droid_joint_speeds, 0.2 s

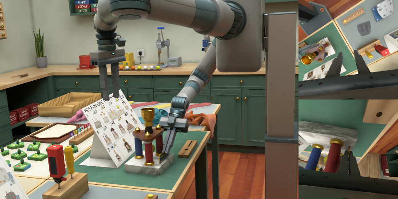R joints 37 30 -94 113 -150 33 6, 351 103 62, 7 76 -64, -100 9 0, 3. L joints 119 66 -123 128 95 -79 -144, 462 361 368, 0 0 -100, 36 93 0, 39. Torso joints 875. Base. Camera -126 1547 642, 34 -91 -22, -94 -34 -6

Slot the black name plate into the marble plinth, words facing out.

[0.00, 0.06, 0.00, 0.03, 0.01, -0.02, -0.02, 1.00, 0.00, 0.00, 0.00, 0.00, 0.00, 0.00, 0.00, 0.70, 0.000, 0.000, 0.000, 0.00]
